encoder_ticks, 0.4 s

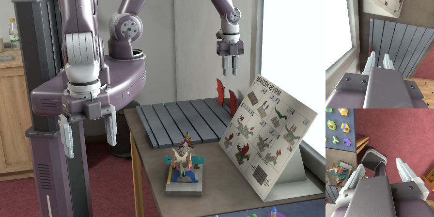R joints 67 13 5 135 0 27 -23, 166 -439 288, 0 0 -100, -71 -71 0, 94. L joints 31 27 25 93 1 35 -99, 407 394 227, 0 0 -100, -92 -38 0, 26. Torso joints 764. Base. Camera 553 -1306 719, -23 91 -35, 97 23 -4
2815,2193,2106,3584,2052,2357,1788,94,2399,2354,2336,3105,2055,2443,922,26,764,0,0,2048

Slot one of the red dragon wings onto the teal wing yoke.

2814,2193,2106,3584,2051,2356,1789,94,2486,2529,2303,2937,2051,2468,864,26,764,0,0,2048
